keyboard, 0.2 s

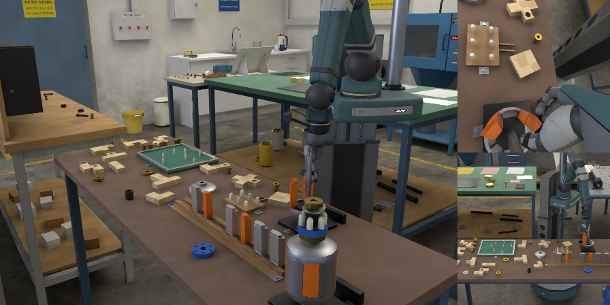R 225 437 1149, -13 80 -59, 16 60 78, 23, tips 15 37 125, 23 75 99, 5 77 104. Base. Camera 569, -1 29 96, 100 2 0

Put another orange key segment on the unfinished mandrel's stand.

> a2 r23 w2
